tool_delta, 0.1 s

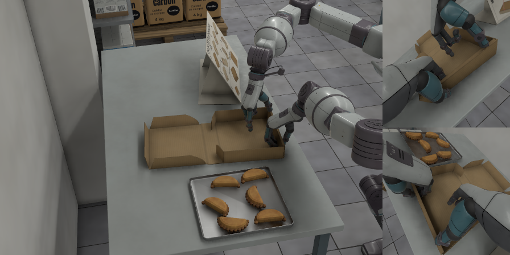R 225 1138 1573, 31 94 11, -71 31 -64, 70, tips 21 -5 153, 22 118 155, 9 54 93. L 292 1171 1456, 6 100 -1, 100 -6 -6, 8, tips 22 -46 152, 29 -76 154, 6 -73 155. Base. Camera 1195, -3 60 80, 100 5 0

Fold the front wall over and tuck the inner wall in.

R498502501500500500475t502525501i500501500m500500500 L500498501500500500499t500500500i500501500m500502499 B500500500
